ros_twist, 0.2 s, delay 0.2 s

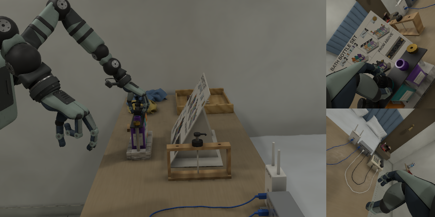R 472 -362 307, -1 0 -100, 98 -19 -1, 55, tips 12 6 104, 20 73 105, 5 73 106, -8 34 56. L 463 431 160, -1 -1 -100, -100 0 1, 28, tips 13 -18 104, 21 -58 105, 5 -60 105, -8 -34 51. Base. Camera 760 -1199 603, -12 96 -26, 99 11 -5

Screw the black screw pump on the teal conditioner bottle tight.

right_twist: {linear: {x: 0.000, y: 0.000, z: 0.000}, angular: {x: 0.00, y: 0.00, z: 0.00}}
right_gripper: {position: 0.055}
right_thumb: {thumb_x: 0.000, thumb_y: 0.000, thumb_z: 0.000}
right_index: {index_x: 0.000, index_y: 0.000, index_z: 0.000}
right_middle: {middle_x: 0.000, middle_y: 0.000, middle_z: 0.000}
right_ring: {ring_x: 0.000, ring_y: 0.000, ring_z: 0.000}
left_twist: {linear: {x: -0.005, y: 0.003, z: -0.001}, angular: {x: 0.02, y: 0.00, z: -1.77}}
left_gripper: {position: 0.013}
left_thumb: {thumb_x: 0.000, thumb_y: 0.000, thumb_z: 0.000}
left_index: {index_x: 0.000, index_y: 0.000, index_z: 0.000}
left_middle: {middle_x: 0.000, middle_y: 0.000, middle_z: 0.000}
left_ring: {ring_x: 0.000, ring_y: 0.000, ring_z: 0.000}
cmd_vel: {linear: {x: 0.000, y: 0.000}, angular: {z: 0.00}}
